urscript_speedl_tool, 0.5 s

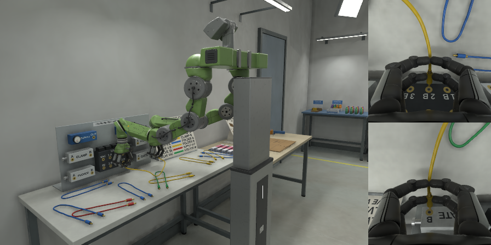R -202 511 1655, -3 100 3, -65 0 -76, 0, tips 19 -8 131, 18 7 131, -18 11 130, -18 -12 130. L -375 498 1448, -1 100 1, -65 0 -76, 0, tips 19 7 132, 18 -7 132, -18 -12 131, -18 12 131. Base. Camera 578, 0 16 99, 100 2 0

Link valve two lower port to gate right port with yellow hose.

speedl(in_tool([-0.028, -0.004, 0.003, 0.00, 0.00, 0.00]), a=5) # right
rq_move(255) # right
set_thumb([0.000, 0.000, 0.000]) # right
set_index([0.000, 0.000, 0.000]) # right
set_middle([0.000, 0.000, 0.000]) # right
set_ring([0.000, 0.000, 0.000]) # right
speedl(in_tool([-0.032, -0.003, 0.001, 0.02, -0.02, 0.00]), a=5) # left
rq_move(255) # left
set_thumb([0.000, 0.000, 0.000]) # left
set_index([0.000, 0.000, 0.000]) # left
set_middle([0.000, 0.000, 0.000]) # left
set_ring([0.000, 0.000, 0.000]) # left
set_base([0.000, 0.000, 0.000])
